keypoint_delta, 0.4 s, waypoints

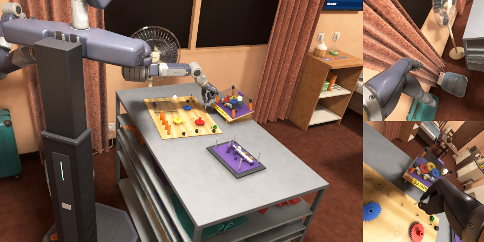R 231 809 1591, 0 100 1, 91 0 41, 0, tips 15 38 124, 16 54 126, 6 44 66, -10 41 60, -22 41 54. L -733 600 1650, 0 100 0, -28 0 -96, 96, tips 15 12 123, 21 -106 124, 4 -106 125, -13 -107 122, -28 -104 102. Base. Camera 924, 5 52 86, 99 -10 0

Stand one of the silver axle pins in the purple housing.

R555492345499500499500500497t501507498i501494498m500500500r500500500l500500500 L500500500500500500500499500
